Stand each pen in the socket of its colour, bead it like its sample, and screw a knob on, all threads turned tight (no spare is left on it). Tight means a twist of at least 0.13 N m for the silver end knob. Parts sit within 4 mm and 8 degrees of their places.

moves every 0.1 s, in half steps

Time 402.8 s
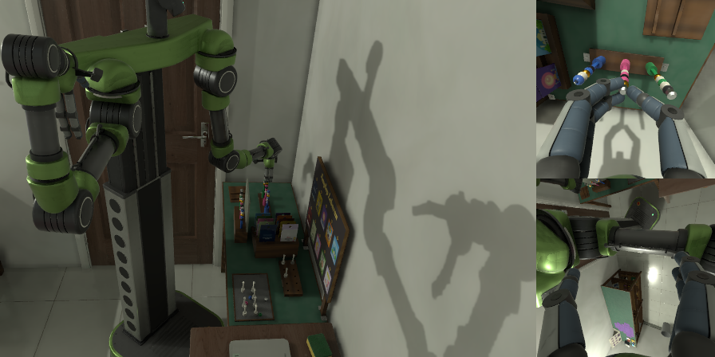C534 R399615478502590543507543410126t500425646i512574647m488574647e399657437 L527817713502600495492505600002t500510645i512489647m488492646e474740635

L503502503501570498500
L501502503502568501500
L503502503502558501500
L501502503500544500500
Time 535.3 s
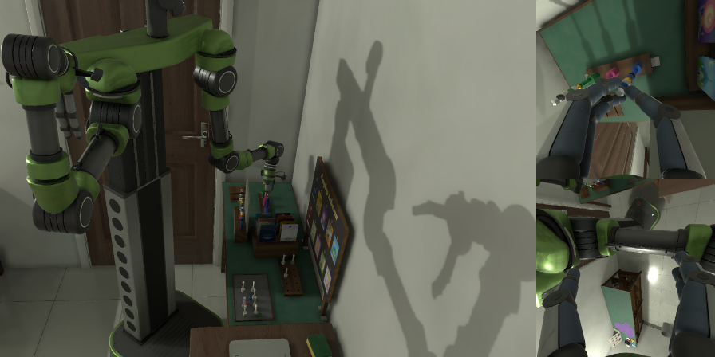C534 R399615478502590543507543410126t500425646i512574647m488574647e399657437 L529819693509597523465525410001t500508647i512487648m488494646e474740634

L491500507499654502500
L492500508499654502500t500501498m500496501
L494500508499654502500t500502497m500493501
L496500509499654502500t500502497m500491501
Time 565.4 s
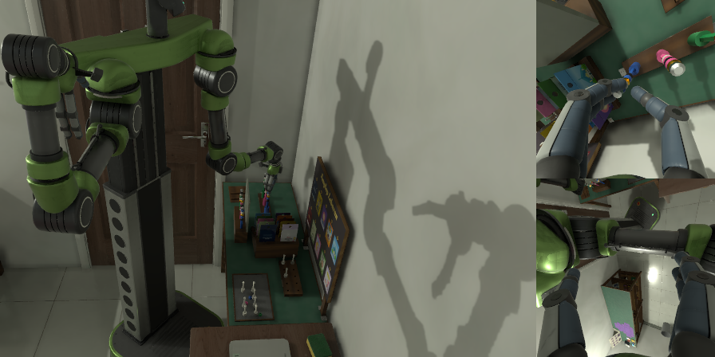C534 R399615478502590543507543410126t500425646i512574647m488574647e399657437 L530819695489597479545524586017t500518646i512489645m488479648e472740631

Lt500504500i500481502m500496498
Li500493501m500502499
Lt500505500i500496501m500499500
Lm500499500
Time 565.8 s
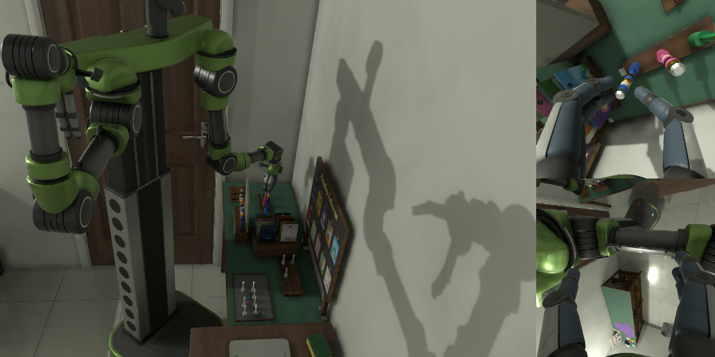C534 R399615478502590543507543410126t500425646i512574647m488574647e399657437 L530819695489597479545524586029t500523646i512477647m488477646e472740631

Li500499500
hold
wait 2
L499480502t500495500i500505500m500505500
L497462501502498501500
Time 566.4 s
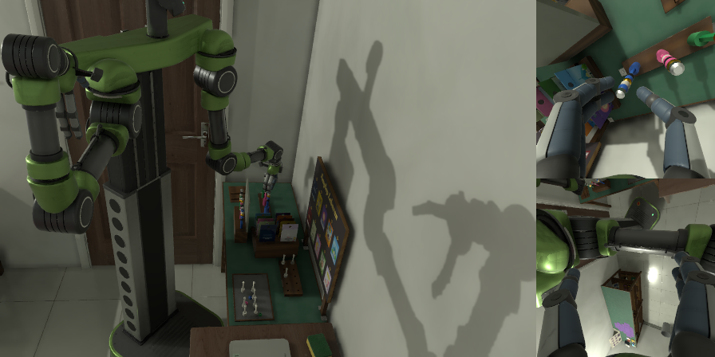C534 R399615478502590543507543410126t500425646i512574647m488574647e399657437 L530818695489597479545524586030t500524646i512477646m488477646e472740631

L492450503511484500500t500495500i500505500
L486452503522466499500t500496500i500504500m500504500
L481462505532450496500t500492497i500506498m500506498
L478470506537440494500t500498500i500502500m500503500
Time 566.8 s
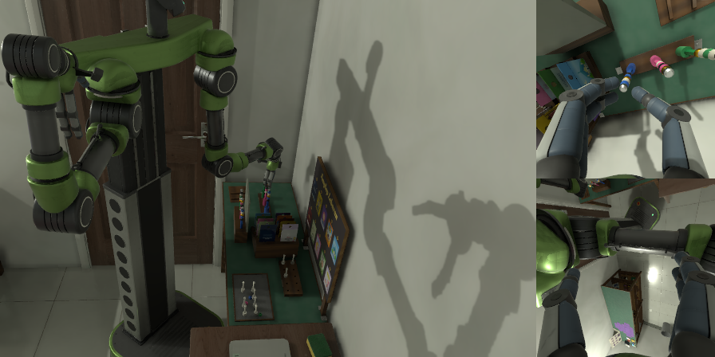C534 R399615478502590543507543410126t500425646i512574647m488574647e399657437 L529811696492599486532516593017t500517645i512483646m488483646e468741626

L478478506542436494500t500492497i500506498m500505498
L478482506542434494500t500502501i500499501m500499501
L480486507541432496500
L482486507538430497500
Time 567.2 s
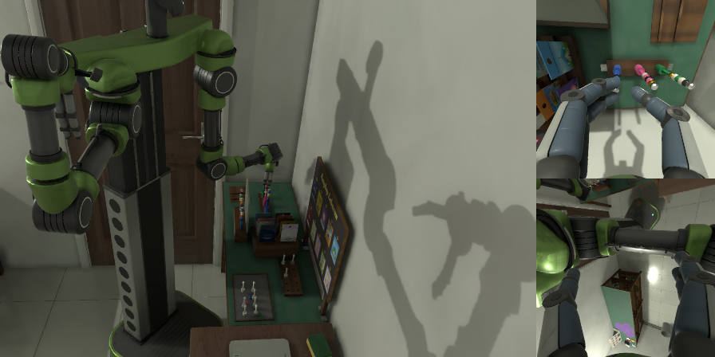C534 R399615477502590543507543410126t500425646i512574647m488574647e399657437 L525808697496600509493491599015t500516645i512484646m488484646e463741621

L486490507529426497500
L491494507522424501500
L497496507513422501500
L499498506506422501500
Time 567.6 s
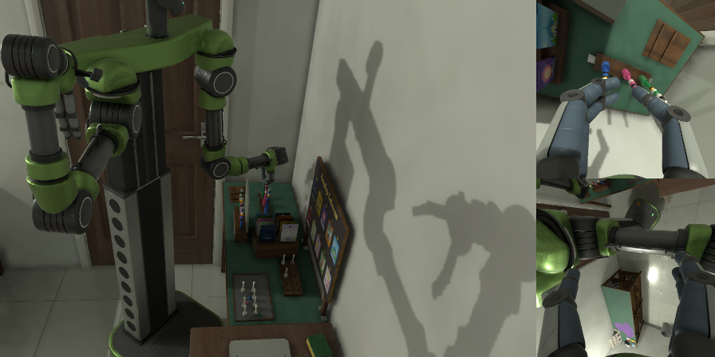C534 R399615477502590543507543410126t500425646i512574647m488574647e399657437 L523807698490598518454480586016t500517645i512484646m488484646e466741624

L500498504502422501500
L501500503500424500500
L501500503499434502500
L499500502499450502500
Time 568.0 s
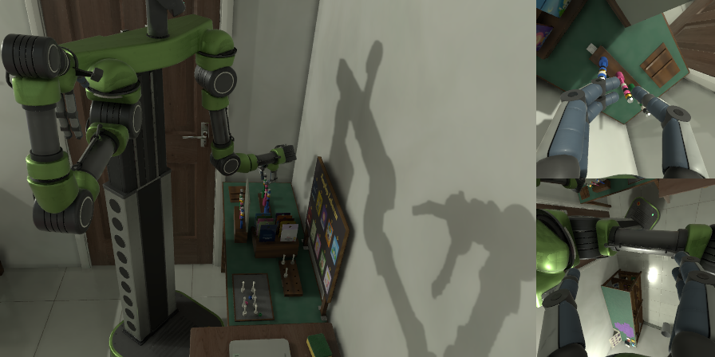C534 R399615478502590543507543410126t500425646i512574647m488574647e399657437 L523807698484598513424479562016t500517645i512484646m488484646e475740630

L499500502499468502500
hold
hold
hold
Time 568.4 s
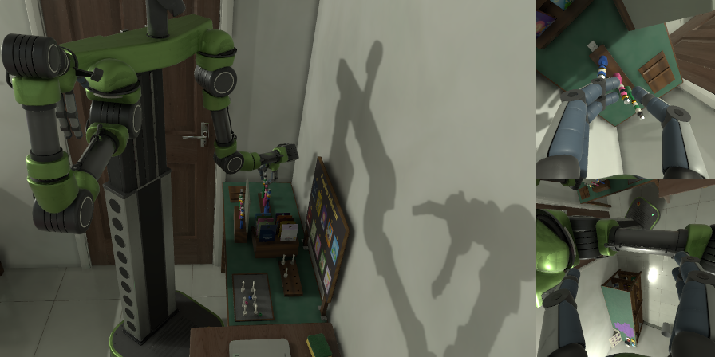C534 R399615478502590543507543410126t500425646i512574647m488574647e399657437 L523806698482598511418479554016t500517645i512484646m488484646e479739633

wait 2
R498504504 L499498502
R498512504e500514500 Le496514498
R498524504e500524500 Le495526496
R497534503e500534500 Le493540495
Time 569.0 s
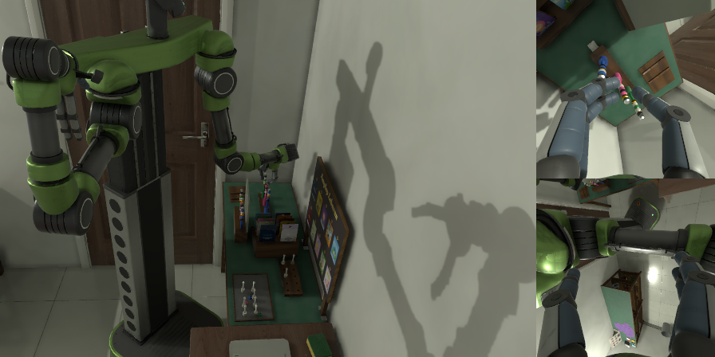C534 R399616478502590543507543410126t500425646i512574647m488574647e399659437 L523806698482598511418479554016t500517645i512484646m488484646e479741633

R497540501e500540500 Le493546495
R497544501e500546500 Le495550496
R498548504e502548501 Le496552498
R498546504e502548501 Le496550498
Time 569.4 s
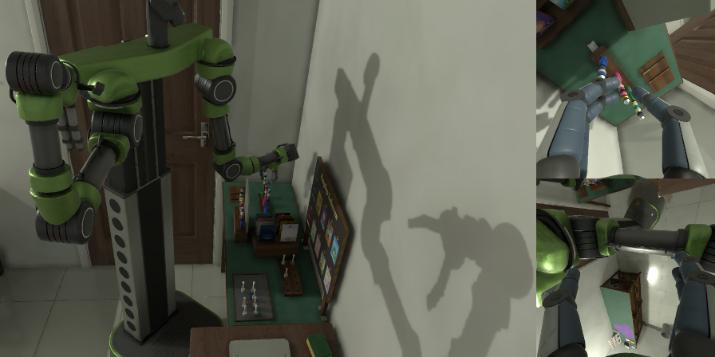C534 R399623477502590543507543410126t500425646i512574647m488574647e399666437 L523806698482598511418479554016t500517645i512484646m488484646e478748632

R498544504e502544501 Le498546499
R498536504e502538501 Le498538499
R498526504 L499502502
R498516504
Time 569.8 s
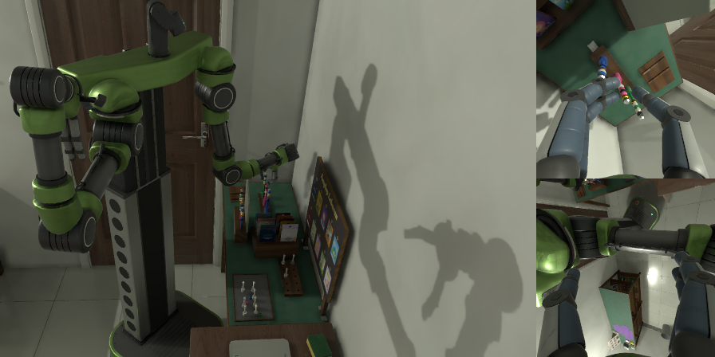C534 R399630478502590543507543410126t500425646i512574647m488574647e399672437 L523806698482598511418479554016t500517645i512484646m488484646e478755632

hold
hold
hold
hold
Lt500505500i500507500m500507500
